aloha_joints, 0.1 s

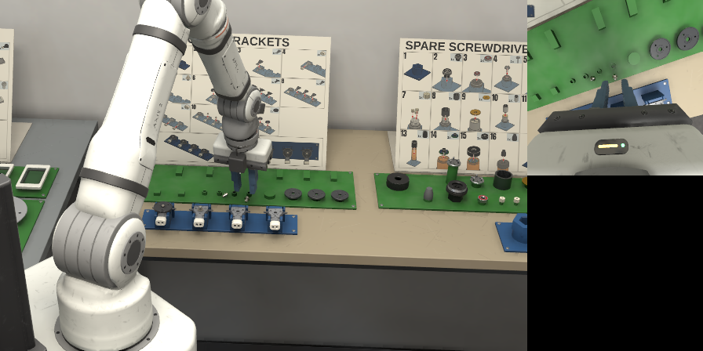R joints -20 34 114 4 21 -11, 554 188 46, 18 9 -98, 47 -89 0, 23. Torso joints 480. Base. Camera -545 -913 1024, 62 59 -52, 70 -71 2
[-0.353, 0.588, 1.989, 0.069, 0.360, -0.193, 0.21, 0.480, 0.000, 0.000, 0.000]

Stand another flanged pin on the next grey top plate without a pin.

[-0.353, 0.624, 1.978, 0.074, 0.335, -0.198, 0.21, 0.480, 0.000, 0.000, 0.000]
